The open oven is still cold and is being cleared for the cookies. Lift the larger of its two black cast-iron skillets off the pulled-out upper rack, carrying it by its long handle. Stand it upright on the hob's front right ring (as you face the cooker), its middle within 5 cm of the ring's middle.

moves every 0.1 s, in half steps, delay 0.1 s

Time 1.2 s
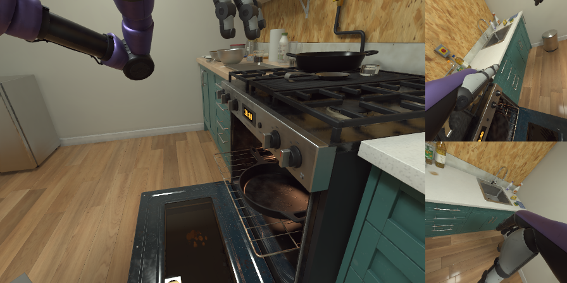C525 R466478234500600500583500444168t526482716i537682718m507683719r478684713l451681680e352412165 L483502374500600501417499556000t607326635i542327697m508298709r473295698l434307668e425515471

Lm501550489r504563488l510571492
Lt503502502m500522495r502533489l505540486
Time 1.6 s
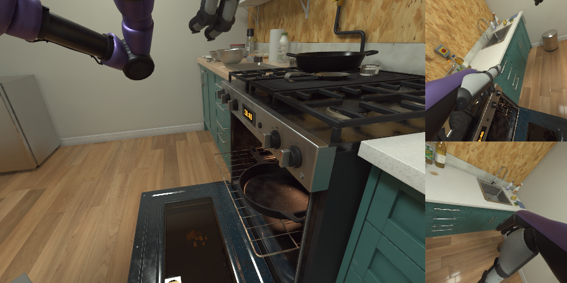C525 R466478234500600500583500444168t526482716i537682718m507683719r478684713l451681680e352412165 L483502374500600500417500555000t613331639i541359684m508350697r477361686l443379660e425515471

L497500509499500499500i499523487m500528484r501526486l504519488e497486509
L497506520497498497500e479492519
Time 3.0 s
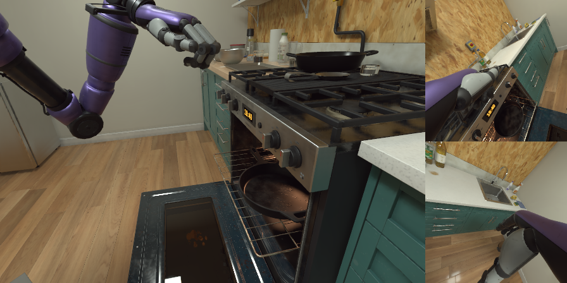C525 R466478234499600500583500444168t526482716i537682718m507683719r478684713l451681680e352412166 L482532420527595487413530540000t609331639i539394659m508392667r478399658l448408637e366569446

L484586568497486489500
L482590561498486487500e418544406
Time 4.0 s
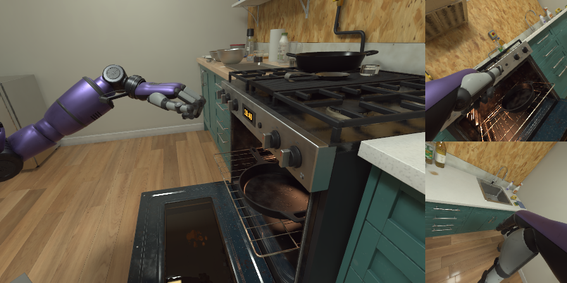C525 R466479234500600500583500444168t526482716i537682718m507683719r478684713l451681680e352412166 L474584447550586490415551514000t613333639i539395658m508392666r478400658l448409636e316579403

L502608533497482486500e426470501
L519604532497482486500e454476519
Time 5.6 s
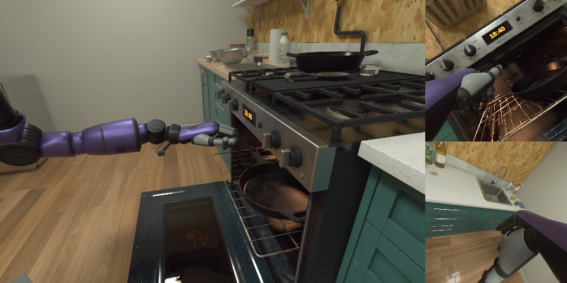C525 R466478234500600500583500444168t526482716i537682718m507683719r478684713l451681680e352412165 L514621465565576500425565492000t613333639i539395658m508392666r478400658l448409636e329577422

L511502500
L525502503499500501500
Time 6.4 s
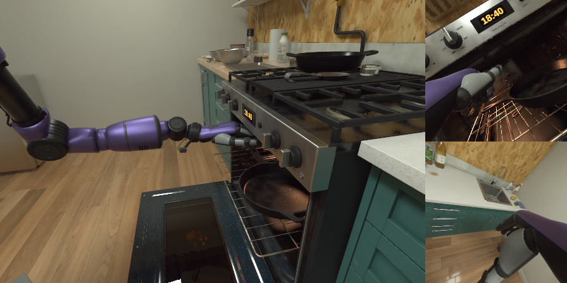C525 R466478234500600500583500444168t526482716i537682718m507683719r478684713l451681680e352412165 L537623465561579497421561493000t613333639i539395658m508392666r478400658l448409636e349577429

L593504502500500506500
L591506502503500506500
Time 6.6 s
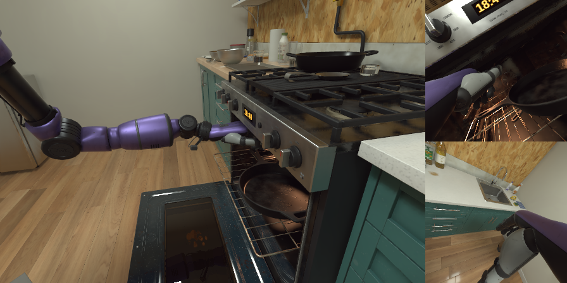C525 R466478234500600500583500444168t526482716i537682718m507683719r478684713l451681680e352412165 L550625464558581495419558493000t613333639i539395658m508392666r478400658l448409636e366576432

L575522503503500506500
L557540499503498506500
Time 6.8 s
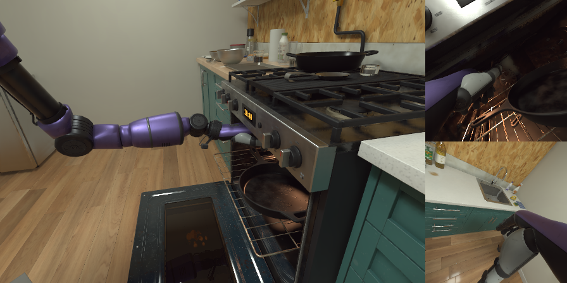C525 R466478234500600500583500444168t526482716i537682718m507683719r478684713l451681680e352412165 L556627465556582494417556494000t613333639i539395658m508393666r478400658l448409636e371575433

L533550498503498508500
L508562494503500508500e544500478
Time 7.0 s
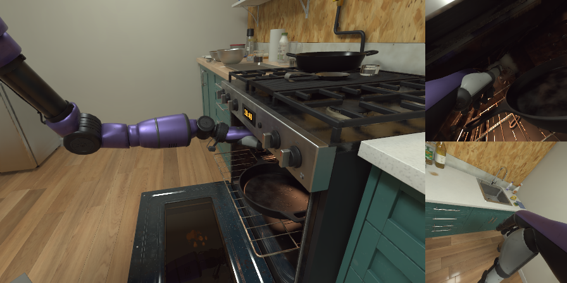C525 R466478234500600500583500444168t526482716i537682718m507683719r478684713l451681680e352412165 L562631464554584494416554494000t613333639i539395658m508392666r478400658l448409636e379574433

L491566497503498506500
L483558495501498504500
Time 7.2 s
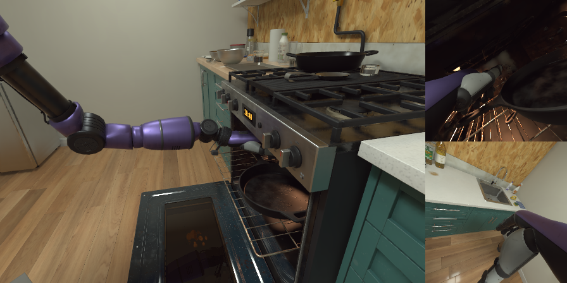C525 R466478234500600500583500444168t526482716i537682718m507683719r478684713l451681680e352412165 L562639464552586494414551494000t613333639i539395658m508392666r478400658l448409636e383573432

L467536496
L453516499
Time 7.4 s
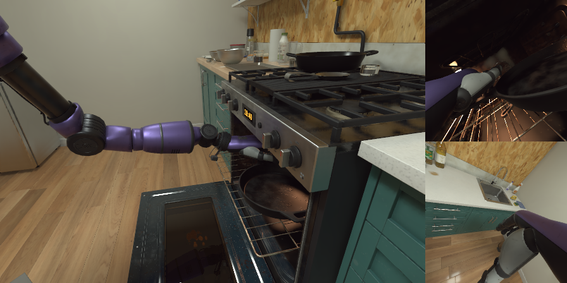C525 R466479234500600500583500444168t526482716i537682718m507683719r478684713l451681680e352412165 L560644463550586495414550494000t613333639i539395658m508392666r478400658l448409636e383574431

L453506499
L467504499i500509485m500510483r500509484l501506487
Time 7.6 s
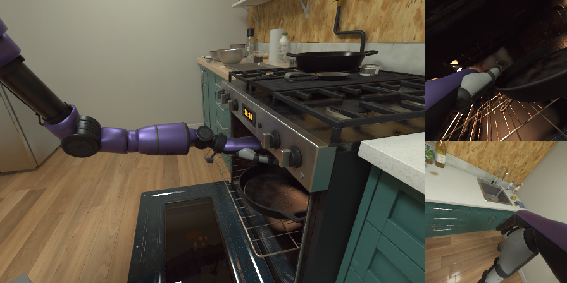C525 R466478234500600500583500444168t526482716i537682718m507683719r478684713l451681680e352412165 L555645463551586496414550494000t613333639i539395658m508392666r478400658l448409636e379575430

L484506499i500510482m500511480r500510481l501507484
L497508500i500510482m500512480r500510481l501507484
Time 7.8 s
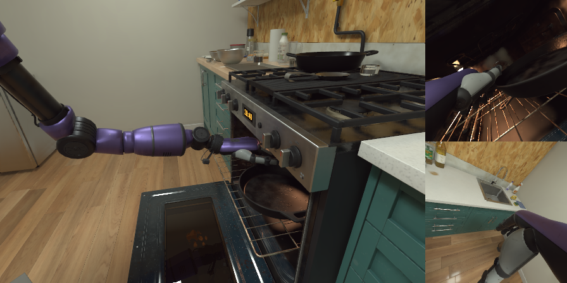C525 R466478234500600500583500444168t526482716i537682718m507683719r478684713l451681680e352412165 L552646463551586496414551494000t613333639i539400650m509398657r479405649l449412628e375576430

L501508501i500508485m500512479r500510480l500507484
L500508500i500498503m500512479r500510479l500499502
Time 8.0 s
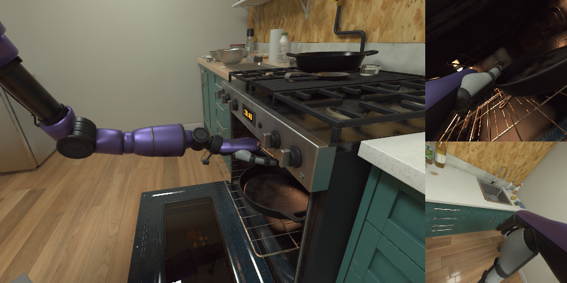C525 R466478234500600500583500444168t526482716i537682718m507683719r478684713l451681680e352412165 L552647463551586496414550494000t613333639i539407637m509407641r479413634l449417616e375576430

L497508497i500498503m500508483r500507483l500499503
L497508497t499499500i500499500m500499501r500500501l500500501
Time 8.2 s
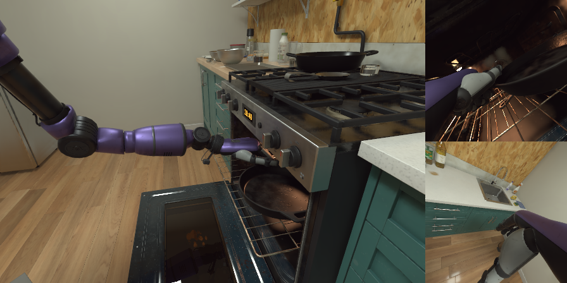C525 R466478234500600500583500444168t526482716i537682718m507683719r478684713l451681680e352412165 L552647463550587496413550495000t613333639i539405641m509414627r479419619l449416619e376576431

Lt496498499i500500499m500499501r500499501l499500500
Lt493497499i500501499m500499501l500500499
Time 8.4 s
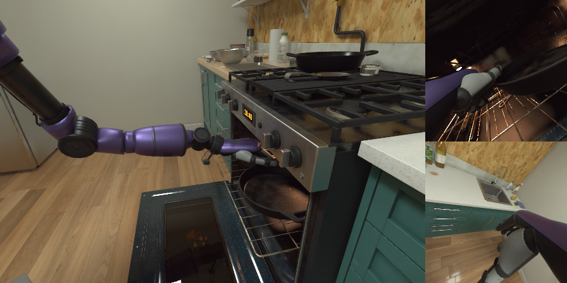C525 R466478234500600500583500444168t526482716i537682718m507683719r478684713l451681680e352412165 L552648463550587496413550495000t612332639i539406638m509413629r479419622l449417617e376576430

Lt493497499i500501498m500500499r500499500l500500499
Lt492496499i500501498m500500499r500499500l500500499
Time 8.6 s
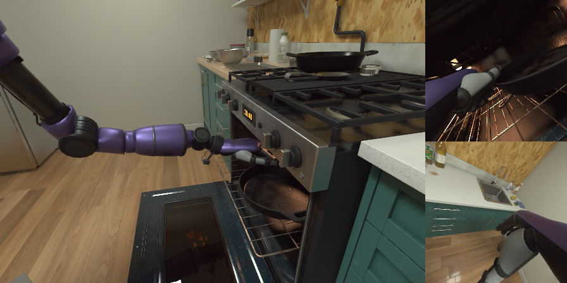C525 R466478234500600500583500444168t526482716i537682718m507683719r478684713l451681680e352412165 L552648463550587495413550494000t607330639i539406639m509413628r479418621l449416618e376576431

L497502497t492496498i500501498
Lt493497498i500501498m500501497r500501497l500500499
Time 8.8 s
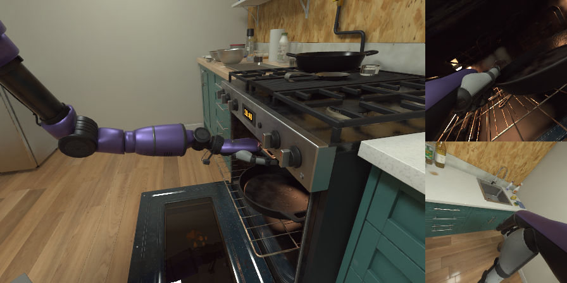C525 R466478234500600500583500444168t526482716i537682718m507683719r478684713l451681680e352412165 L552648463550587495413550495000t603328638i539407636m509413628r479417622l449416617e376576431

Lt495498499m500500498
Lt497499499i500501498m500500498r500500498
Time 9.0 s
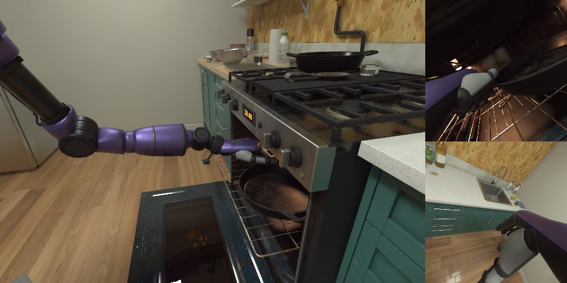C525 R466478234500600500583500444168t526482716i537682718m507683719r478684713l451681680e352412165 L552647463550587495413549494000t598326637i539408635m509413626r479418620l449416616e376576431

Lt497499500i500501498m500500498r500500498
Li500501498m500500498l500500499
Lt499500500i500501498m500500498r500500498
Li500501498m500500498r500500498
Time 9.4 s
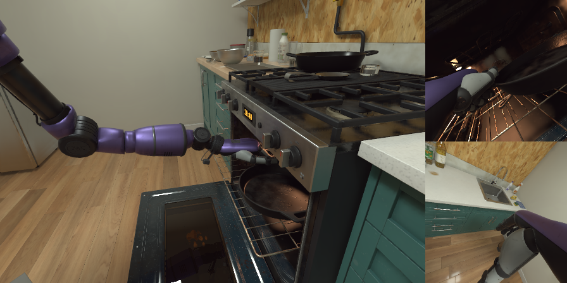C525 R466478234500600500583500444168t526482716i537682718m507683719r478684713l451681680e352412165 L552648463550587495413549495000t595325636i539409633m509413624r479418617l449416616e376576431

Li500501498m500500498l500500499
L497500497i500501498m500500498r500500498
L500492494493498496500i500501498m500500498
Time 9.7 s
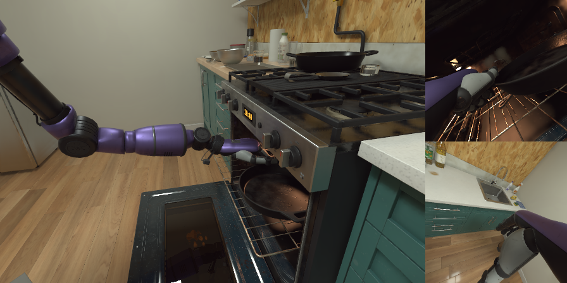C525 R466478234500600500583500444168t526482716i537682718m507683719r478684713l451681680e352412165 L553648463550587495413549495000t595325636i539410631m509414623r479417616l449416615e376576431

L503480491484496493500i500501498m500500498r500500498l500500499
L508466489474496489500
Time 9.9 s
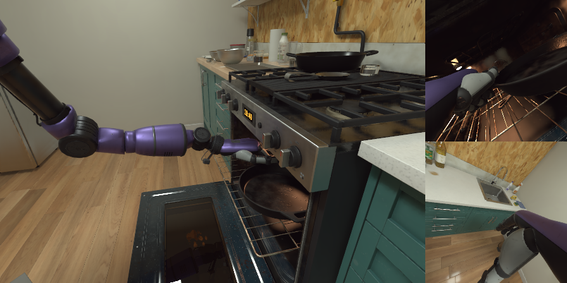C525 R467479234500600500583500444168t526482716i537682718m507683719r478684713l451681680e352412165 L553647462551586491414550492000t595325636i539412632m509414623r479417615l449416615e376576430

L514450489469494486500i500500497m500500497r500500498
L518440487467494488500l500500499
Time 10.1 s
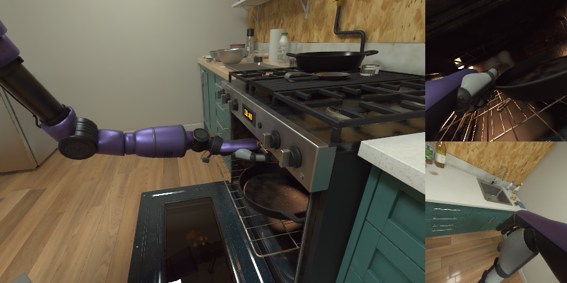C525 R467479234500600500583500444168t526482716i537682718m507683719r478684713l451681680e352412165 L554644460556581484417554486000t595325636i539415633m509415622r478417614l449415614e377577427

L520438488465492491500i501498494r500500498
L517430488460492492500i501498494m500500498
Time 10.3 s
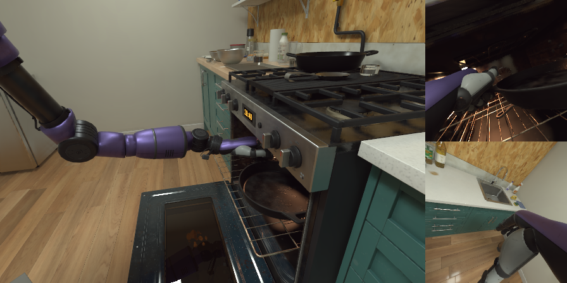C525 R467478234500600500583500444168t526482716i537682718m507683719r478684713l451681680e352412165 L555640459559578478419556482000t595325636i538417634m509415620r478417614l449415614e377578426

L515432490459492491500i501497492m500500498r500500498l500500499
L515434493459492491500i501496489
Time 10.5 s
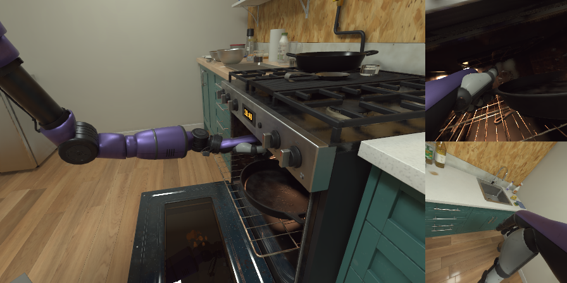C525 R467479234500600500583500444168t526482716i537682718m507683719r478684713l451681680e352412165 L557636457562574474422557475000t595325636i539422635m509416620r478416613l449415613e378579423

L514436491457496492500m500500497
L504446499460498495500i501495488r500500498l500500499
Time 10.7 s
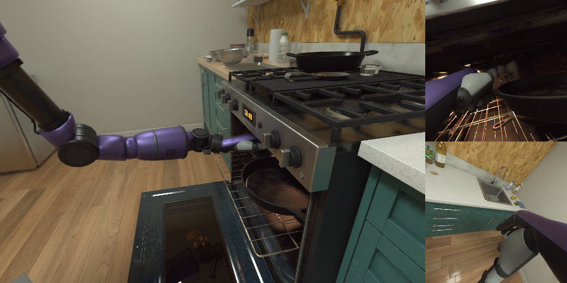C525 R467478234499600500583500444168t526482716i537682718m507683719r478684713l451681680e352412166 L559631455565571471424558472000t595325636i538424634m509417619r478416613l449415613e379579421

hold
Lm500499497
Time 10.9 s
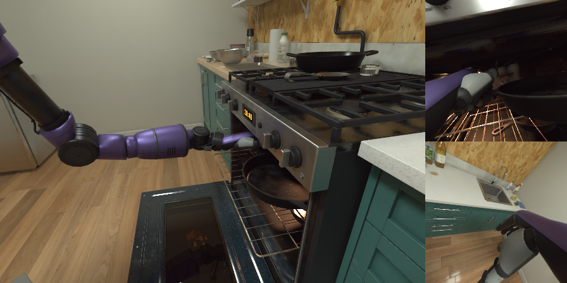C525 R467479234500600500583500444168t526482716i537682718m507683719r478684713l451681680e352412165 L560629456565570471424558470000t595325636i538425633m509417618r478416612l449415612e379579422

Li501494488m500499497r500500498l500500499
Li501494488m500499497
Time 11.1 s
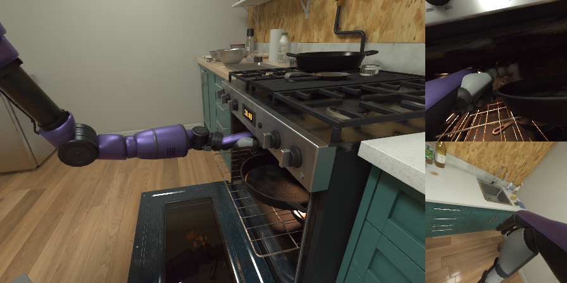C525 R467479234500600500583500444168t526482716i537682718m507683719r478684713l451681680e352412165 L560629455565570471424559471000t595325636i538426632m509418618r478415612l449415612e379579421

Li501494488
L494478500456498502500m500499497r500500498l500500499
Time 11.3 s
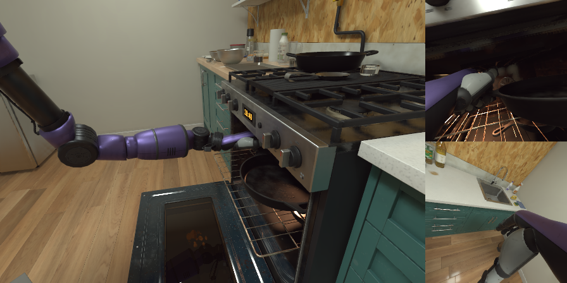C525 R467479234500600500583500444168t526482716i537682718m507683719r478684713l451681680e352412165 L560629455566570471425559471000t595325636i538427632m509419618r478415611l449415611e379579421

L493476499i501494488
L494472497455500501500i502493487
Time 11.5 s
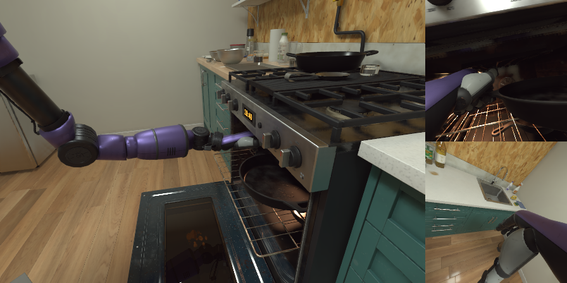C525 R467479234500600500583500444168t526482716i537682718m507683719r478684713l451681680e352412165 L560628455566569469425558468000t595325636i537428632m508420617r478415610l449415611e379579421

L494472497455500503500m501498497l500500499
L494478497456500502500i502493487r500500498
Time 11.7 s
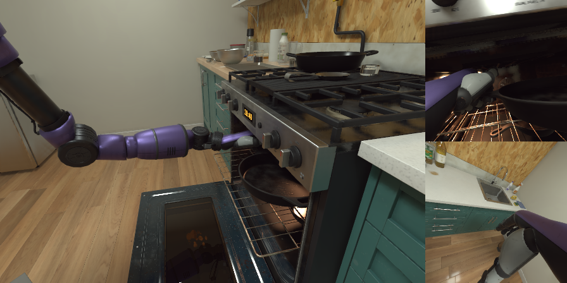C525 R467479234500600500583500444168t526482716i537682718m507683719r478684713l451681680e352412165 L560627454566567465425556466000t595325636i537429631m508420617r478415610l449415610e379579421

L494480500460500503500m500498496
Lt501500500l500500499
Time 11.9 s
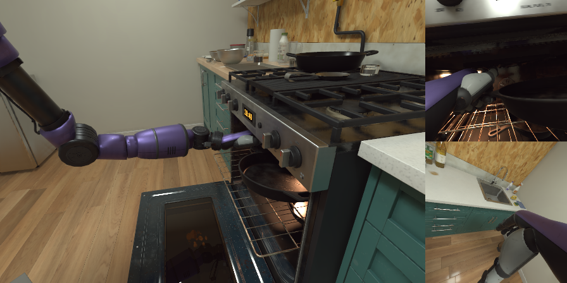C525 R467479234500600500583500444168t526482716i537682718m507683719r478684713l451681680e352412165 L560627454565566463424555464000t595325636i538429631m509420617r478415609l449415610e380579421

L496480501466500503500
L492482500465500502500i502493487m501498496
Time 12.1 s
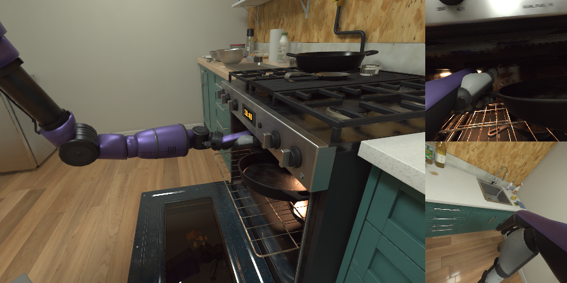C525 R467479234500600500583500444168t526482716i537682718m507683719r478684713l451681680e352412165 L560627454565566463424554464000t595325637i537429631m508420616r478415609l449415609e380579422

L483482497l500500499
L467480490t501501500
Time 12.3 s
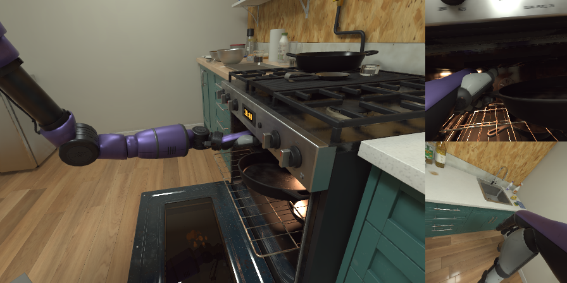C525 R467479234500600500583500444168t526482716i537682718m507683719r478684713l451681680e352412165 L559627454565565462424554463000t596325637i538429630m509421616r478415609l449415609e380579422

L443478481469502500500m500498496
L419476471469504498500t504501500r500500498
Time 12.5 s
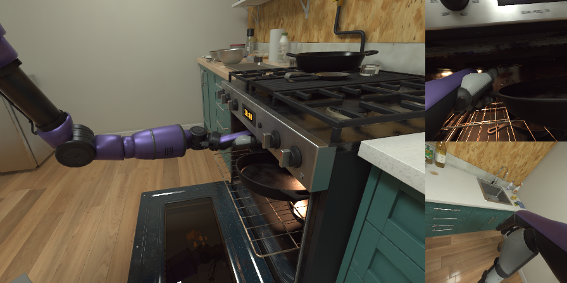C525 R467479234499600500583500444168t526482716i537682718m507683719r478684713l451681680e352412165 L554626452565566463424554463000t595326637i538429630m509421616r478415609l449415608e373580421

L402476466469506495500t509503501l500500499
L395472462467508493500t514505502
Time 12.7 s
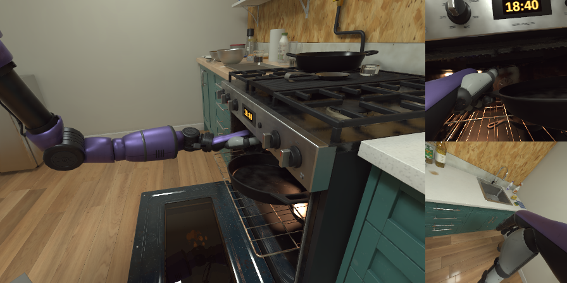C525 R467479234499600500583501444168t526482716i537682718m507683719r478684713l451681680e352412166 L544626449566566464425556464000t599327637i538430630m508421616r478415609l449415608e362582417

L395474459466510492500t505502501
L395474459465510493500t497499499m500498496
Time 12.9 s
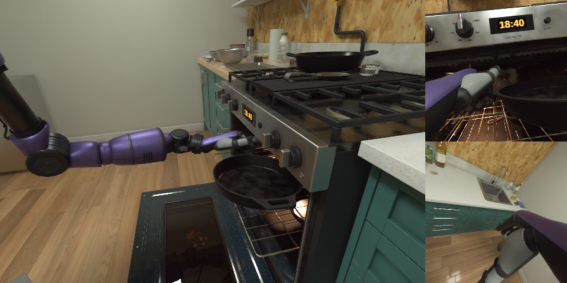C525 R467479234499600500583501444168t526482716i537682718m507683719r478684713l451681680e352412166 L533624445568564464427559467000t607330639i538430629m508421615r478415609l449415607e352584411

L396470457463510495500t492497498i501493487l500500499e429502470
L399462457463512498500t493497498e428496477
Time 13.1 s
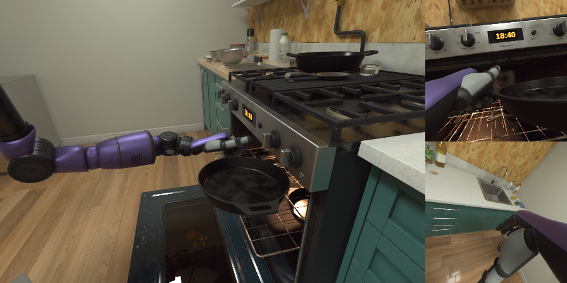C525 R467479234499600500583501444168t526482716i537682718m507683719r478684713l451681680e352412166 L525623442569563464427561468000t603328638i538431629m508421615r478415609l449415607e347585408

L405450454463512498500t495498499m501498496e428490491
L410438454463512498500t496498499i502492487e417478519
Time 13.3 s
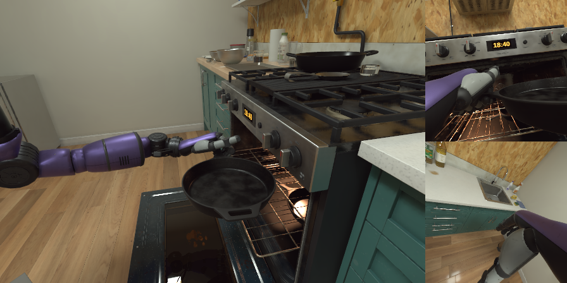C525 R467479234499600500583501444168t526482716i537682718m507683719r478684713l451681680e352412166 L512619436570561463429563470000t598326637i537433628m508423615r478415609l449415606e334584399

L420426456463514498500i502492487l500500499e407462566
L433414460463514500500t498499500m501497496e405446606
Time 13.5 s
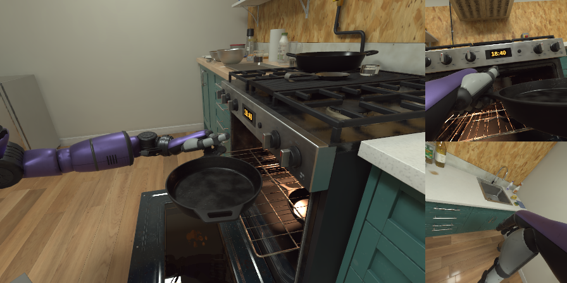C525 R467479234499600500583501444168t526482716i537682718m507683719r478684713l451681680e352412166 L504612431571559461430566472000t596325636i537433628m508423614r478415609l449415606e323581401

L446404464465514502500r500500498e418440621
L457394464462514502500i502491487e440444607
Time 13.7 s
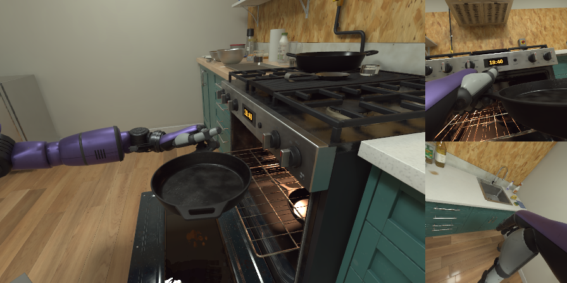C525 R467479234499600500583501444168t526482716i537682718m507683719r478684713l451681680e352412166 L498604428570559460430567475000t595325636i537434627m508423614r478416608l449415606e313576409

L471384466462514502500i503491487m501497496e462450599
L483380472462514505500
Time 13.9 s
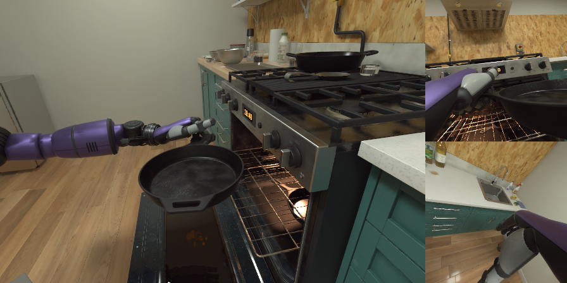C525 R467479234499600500583500444168t526482716i537682718m507683719r478684713l451681680e352412166 L495593424570557457431568477000t595325636i537434627m508424614r478416608l449415606e307572414

L496378479463512506500i502491487r500500498l500500499
L503378483465510507500i502491487m500497496
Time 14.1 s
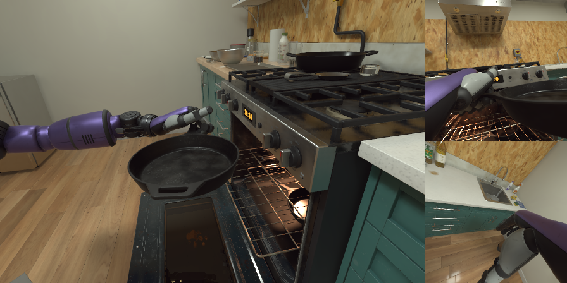C525 R467479234499600500583500444168t526482716i537682718m507683719r478684713l451681680e352412165 L495582421569556454430569479000t595325636i537435626m509424613r478416608l449415605e305568422

L507376482465508507500i502491487
L508378483468508507500m501497496
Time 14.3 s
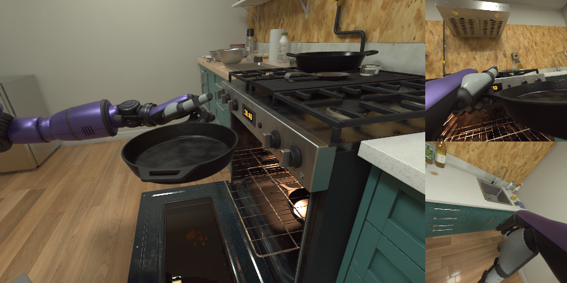C525 R467479234500600500583500444168t526482716i537682718m507683719r478684713l451681680e352412165 L496573419568555452430569480000t595325636i537435626m508424613r478416607l449415605e305566426

L510380487i502491487m501497496r500500498e522400667
L513384490l499500499e530400658
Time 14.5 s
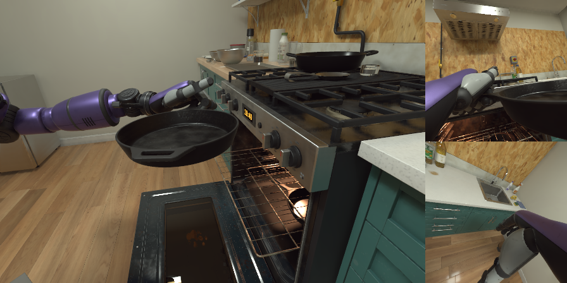C525 R467479234500600500583500444168t526482716i537682718m507683719r478684713l451681680e352412165 L498561417567554450431570482000t595325636i537436625m508425613r478416607l449415605e306562436

L515394490469500509500i503490487m501497496e544432613
L520404491473496507500e552476562
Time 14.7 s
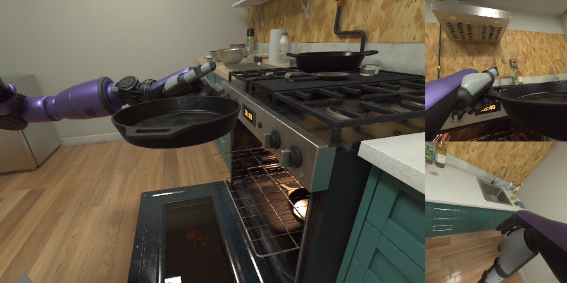C525 R467478234500600500583500444168t526482716i537682718m507683719r478684713l451681680e352412165 L500550415567553448430568480000t595325636i536437625m508425612r478417607l448415604e307554448

L523418497479494507500i503490486m501496495r500500498l500500499e561512520
L526434505487488507500e575552475
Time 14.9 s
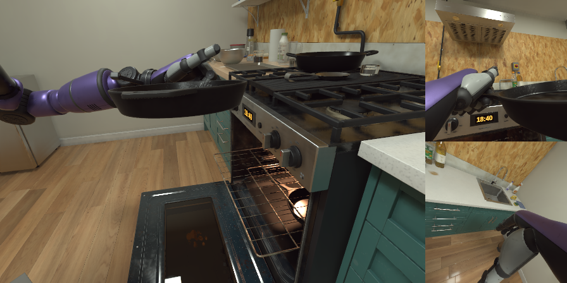C525 R467479234500600500583500444168t526482716i537682718m507683719r478684713l451681680e352412165 L504540412567551446430568477000t595325636i537436623m508425612r478417607l448415604e311552454

L533436504482484510500m500497496e593590431
L540430500473480510500i502490487m501497496r500500498l500500499e608600415
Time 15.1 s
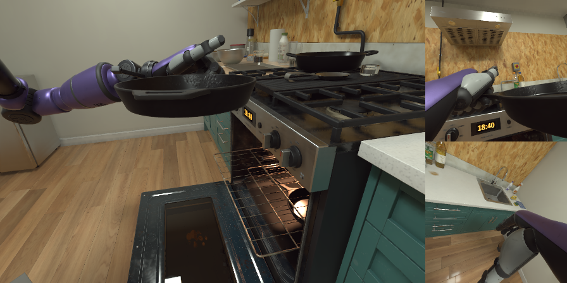C525 R467479234500600500583500444168t526482716i537682718m507683719r478684713l451681680e352412165 L508536412570553452432570479000t595325636i537438623m508426611r478417606l448415603e315552456

L547430501469476512500i503489487m501496495
L552436504468472513500i503490487e643612388
